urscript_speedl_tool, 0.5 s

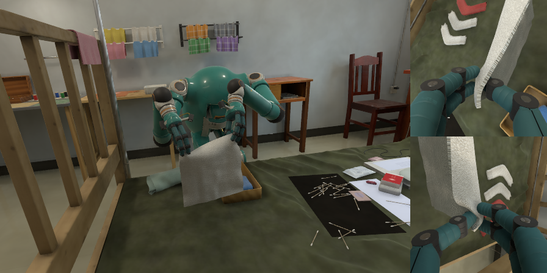R -91 299 735, 34 74 -58, 26 -67 -70, 0, tips 0 -11 145, 12 6 147, -12 4 147. L 89 290 816, -13 71 -69, -61 49 63, 0, tips 0 7 147, 12 -6 148, -12 -7 148. Base. Camera 597, -2 32 95, 100 6 0

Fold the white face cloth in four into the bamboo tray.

speedl(in_tool([-0.100, -0.023, -0.016, 0.00, 0.00, 0.00]), a=5) # right
rq_move(255) # right
set_thumb([0.000, 0.000, 0.000]) # right
set_index([0.000, 0.000, 0.000]) # right
set_middle([0.000, 0.000, 0.000]) # right
speedl(in_tool([0.082, 0.058, 0.036, -0.04, 0.00, 0.00]), a=5) # left
rq_move(255) # left
set_thumb([0.000, 0.000, 0.000]) # left
set_index([0.000, 0.000, 0.000]) # left
set_middle([0.000, 0.000, 0.000]) # left
set_base([0.000, 0.000, 0.000])
